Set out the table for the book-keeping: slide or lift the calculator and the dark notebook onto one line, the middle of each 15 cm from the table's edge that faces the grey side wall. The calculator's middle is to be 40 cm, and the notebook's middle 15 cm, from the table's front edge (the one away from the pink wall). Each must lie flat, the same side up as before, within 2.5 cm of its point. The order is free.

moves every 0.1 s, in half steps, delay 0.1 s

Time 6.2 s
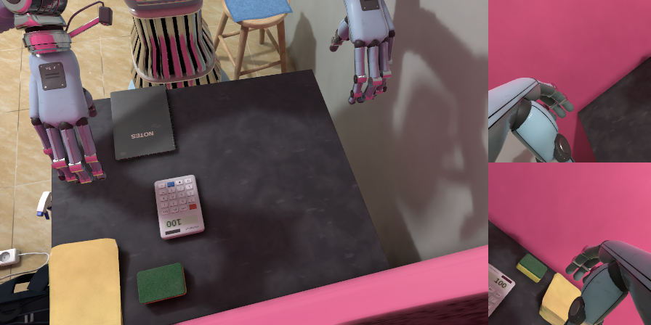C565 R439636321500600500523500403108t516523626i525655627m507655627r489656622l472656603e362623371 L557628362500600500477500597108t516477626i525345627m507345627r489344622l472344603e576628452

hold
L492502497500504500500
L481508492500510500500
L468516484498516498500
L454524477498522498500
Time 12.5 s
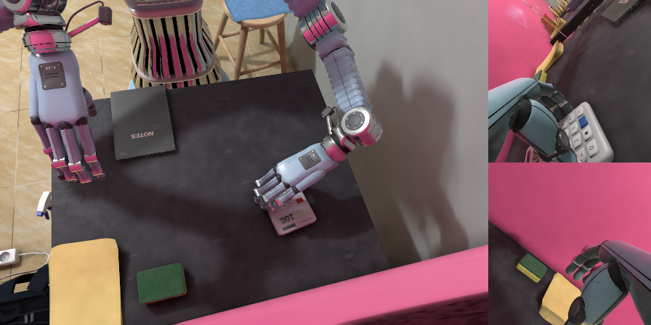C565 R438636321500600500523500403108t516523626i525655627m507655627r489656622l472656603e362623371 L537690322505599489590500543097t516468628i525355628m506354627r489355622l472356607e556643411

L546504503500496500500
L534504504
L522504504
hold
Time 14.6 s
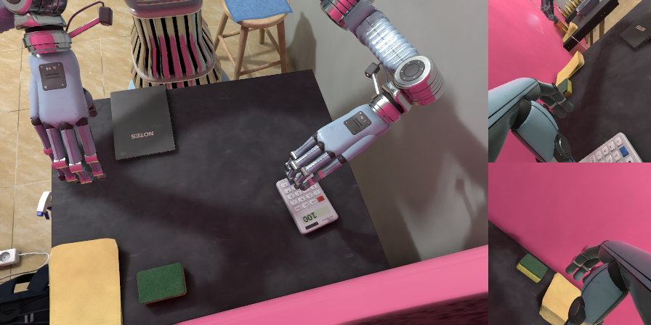C565 R439636321500600500523500403108t516523626i525655627m507655627r489656622l472656603e362623371 L548658325506599489589500546108t516476626i525345627m507345627r488344622l472344603e565629413

hold
R499506508500494500500
R498514518500486500500 L500498500
R497522528498478498500
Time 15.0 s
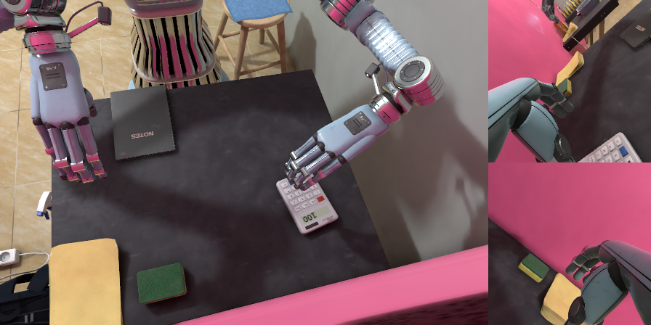C565 R439638323500600500528500404108t516523626i525655627m507655627r489656622l472656603e360624373 L548658325505599489589500546108t516476626i525345627m507345627r488344622l472344603e565629413

R496528534498472498500
R496534540498468498500
R495536544498466498500
R495538546498464498500
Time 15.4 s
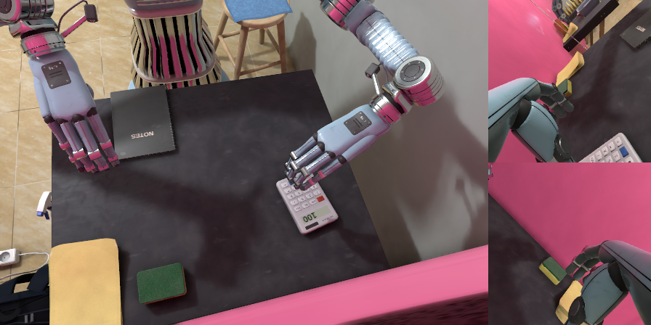C565 R438645331501600498550498414108t516523626i525655627m507655627r489656622l472656603e349626385 L548658325505599489589500546108t516476626i525345627m507345627r488344622l472344603e565629413

R495538544498464498500
R495538544500464496500
R495536544500464496500
R495536542498464498500
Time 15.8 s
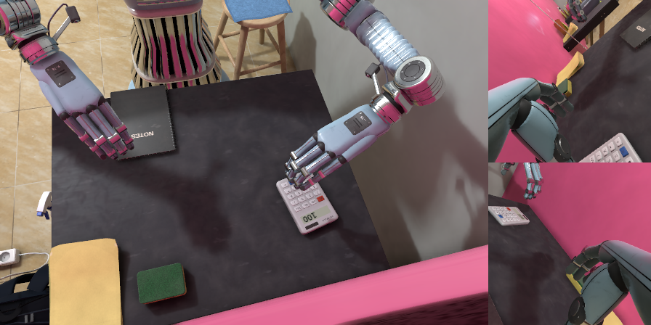C565 R437653341504600498573496431108t516523626i525655627m507655627r489656622l472656603e341626399 L548658325505599489589500546108t516476626i525345627m507345627r488344622l472344603e565629413

R495538542498464498500
R495538544500466498500
R495538544500466498500
R495540544498464498500e493506525
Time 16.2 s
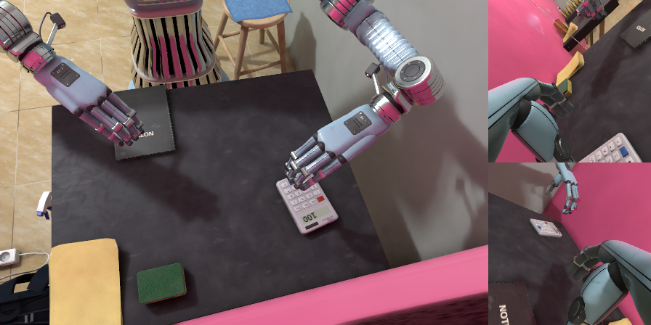C565 R436663352507600498590493457108t516523626i525655627m507655627r489656622l472656603e337625407 L548658325505599489589500546108t516476626i525345627m507345627r488344622l472344603e565629413

R495542542498464498500e498516522
R495550542500466498500
R495560542500468500500
R496564534498474500500
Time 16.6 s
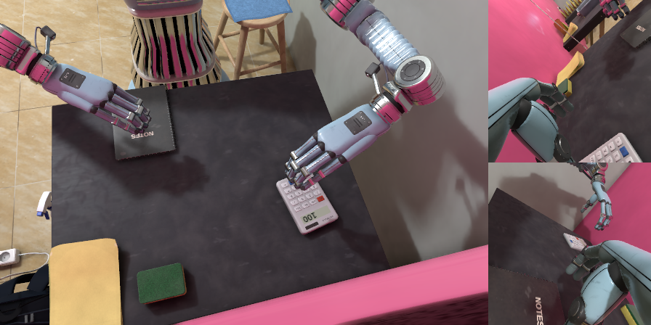C565 R435675361508600499598492481108t516523626i525655627m507655627r489656622l472656603e337630412 L548658325505599489589500546108t516476626i525345627m507345627r488344622l472344603e565629413

R497560524500482500500
R498546516500490500500
R499532508500494500500
R499516506
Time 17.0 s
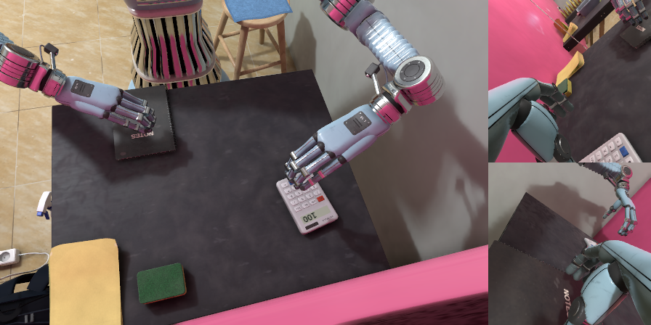C565 R435684364509600499599491488108t516523626i525655627m507655627r489656622l472656603e339637415 L548658325505599489589500546108t516476626i525345627m507345627r488344622l472344603e565629413

R500504502
hold
hold
R502512500
R504526500
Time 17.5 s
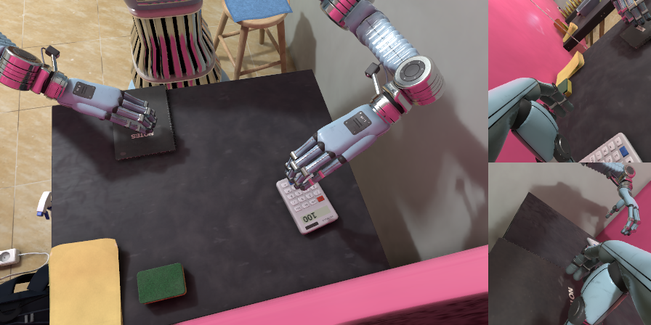C565 R435685364509600499599491489108t516523626i525655627m507655627r489656622l472656603e339637415 L548658325505599489589500546108t516476626i525345627m507345627r488344622l472344603e565629413

R506528501
R508522503
R516512504
R526506505
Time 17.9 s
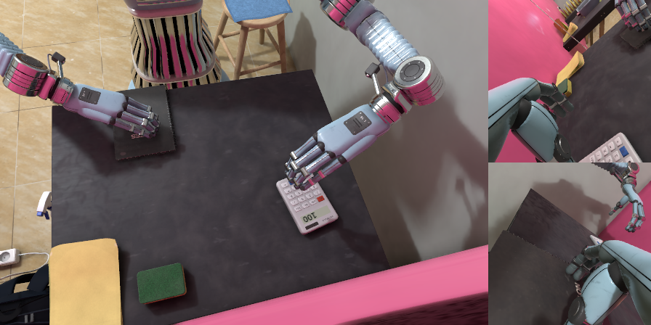C565 R437689364509600499599491489108t516523626i525655627m506655627r489656622l472656603e341641415 L548658325505599489589500546108t516476626i525345627m507345627r488344622l472344603e565629413

R542506505500500502500
R554504506
R566504507 L500500500
R576504508
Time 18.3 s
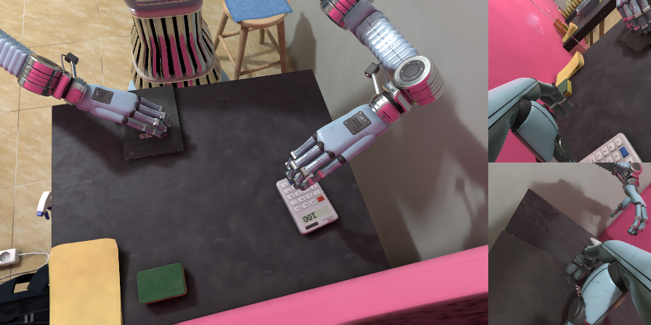C565 R447690365509600499599490488108t516522626i525655627m506656626r489656622l472656603e346647409 L548658325506599489589500546108t516476626i525345627m507345627r488344622l472344603e565629413

R580504509m500499502
R581504509
R583506509
R583506511
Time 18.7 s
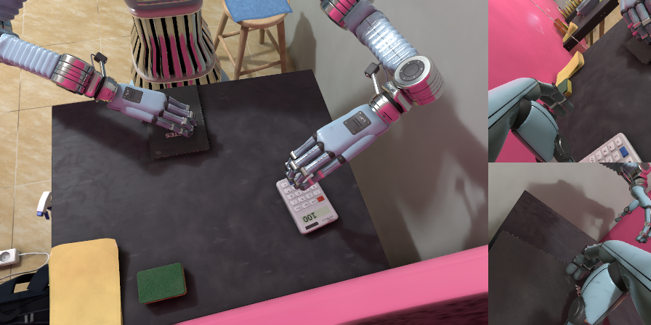C565 R464690366510600499599490488108t516523626i525655627m506656627r489656622l472656603e359657401 L548658325506599489589500546108t516476626i525345627m507345627r488344622l472344603e565629413

R581506511
R581506509m501499502 L502500500
R581506509
R581506509e585534481
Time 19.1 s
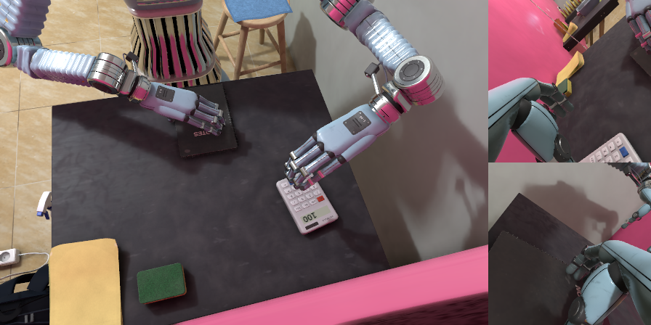C565 R485689368510599498599490488108t516523626i525655627m507656627r489656622l472656603e375665395 L548658325506599489589500546108t516476626i525345627m507345627r488344622l472344603e565629413

R583506509
R583506511
R581506509
R580506509
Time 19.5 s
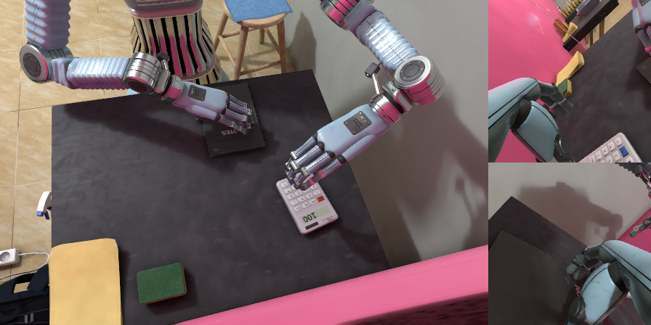C565 R503689370510600499599490488108t516523626i525655627m507656627r489656622l472656603e393670392 L548658325506599489589500546108t516476626i525345627m507345627r488344622l472344603e565629413

R578506509t501501500
R574506508
R566506507
R558506506m500498501
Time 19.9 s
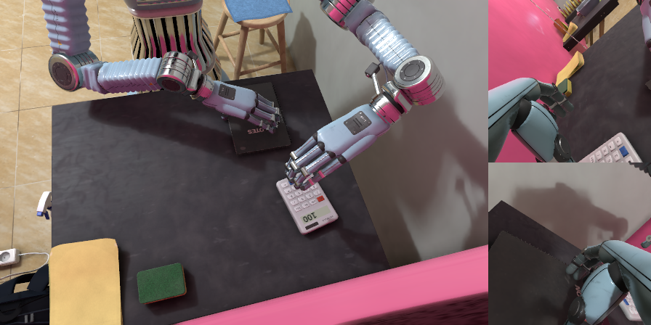C565 R517689371510600499599490489108t517524626i525655627m507656628r489656622l472656603e408671390 L548658325506599489589500546108t516476626i525345627m507345627r488344622l472344603e565629413

R550506506t499499500
R542506507e537490490
R532506506e524486483
R522506502m500498501e518488484
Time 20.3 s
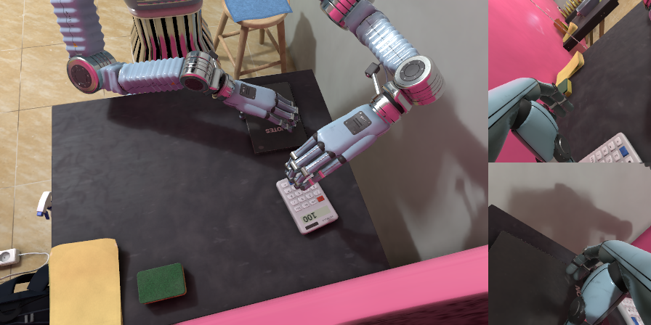C565 R528689373510600498599490489108t516522626i525655627m507655627r489656622l472656603e416669388 L548658325506599489589500546108t516476626i525345627m507345627r488344622l472344603e565629413

R512506501e511492489
hold
hold
Rm500499501
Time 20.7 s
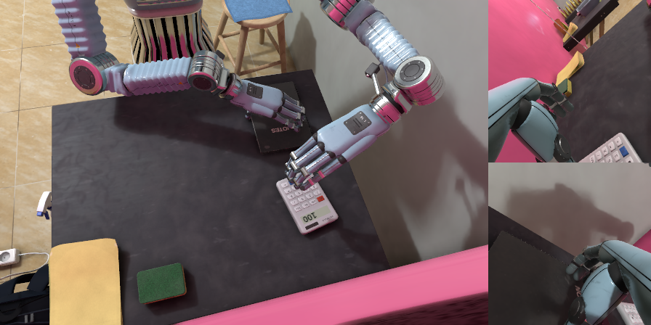C565 R530689373510600498599490489108t516522626i525655627m507655627r489656622l472656603e417668386 L548658325505599489589500546108t516476626i525345627m507345627r488344622l472344603e565629413

R500504500
R496492500
R492474497
R487450494m500500499
R481432492m500501499
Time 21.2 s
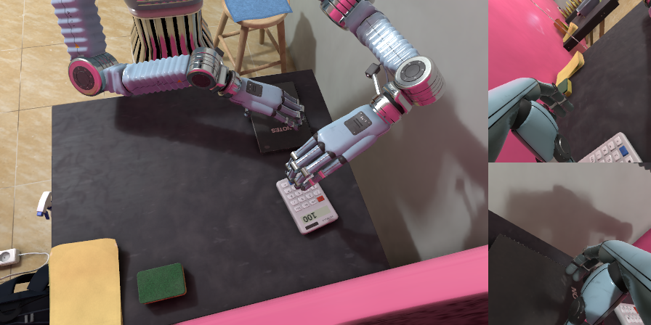C565 R528682372509600499599491489108t516523626i525655627m507654628r489656622l472656603e417667384 L548658325505599489589500546108t516476626i525345627m507345627r488344622l472344603e565629413

R475428485
R470430481
R470438481
R474450483
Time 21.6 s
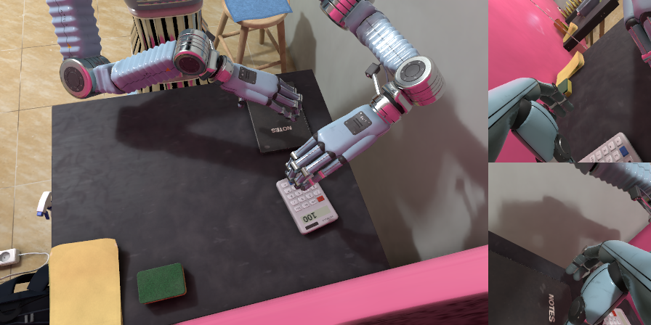C565 R522669368509600499599491488108t516523626i525655627m507655627r489656622l472656603e415661377 L548658325505599489589500546108t516476626i525345627m507345627r488344622l472344603e565629413

R481464488
R487474490
R494486495
hold
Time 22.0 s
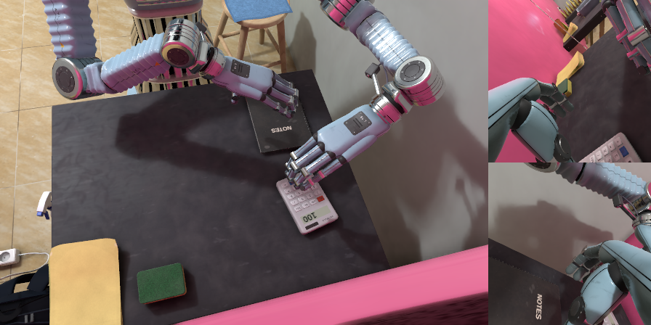C565 R519663366509600499599491488108t516523626i525655627m507655627r489656622l472656603e414659374 L548658325505599489589500546108t516476626i525345627m507345627r488344622l472344603e565629413

hold
hold
hold
hold
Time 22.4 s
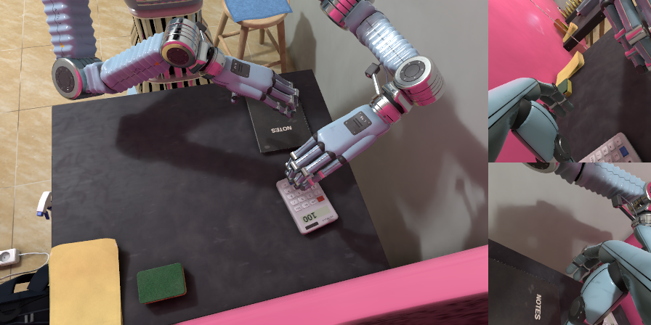C565 R520663366509600499599491488108t516523626i525655627m507655627r489656622l472656603e414659374 L548658325505599489589500546108t516476626i525345627m507345627r488344622l472344603e565629413

hold
hold
hold
hold
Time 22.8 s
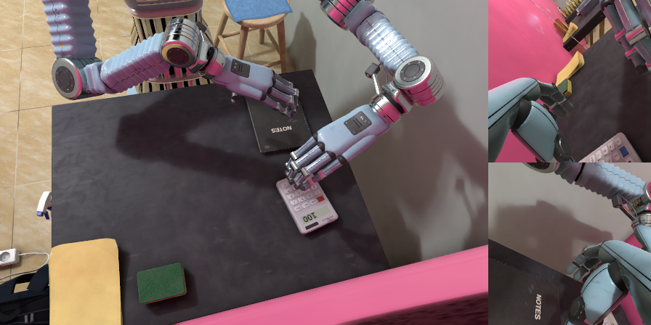C565 R520663366509600499599491488108t516523626i525655627m507655627r489656622l472656603e414659374 L548658325505599489589500546108t516476626i525345627m507345627r488344622l472344603e565629413

done
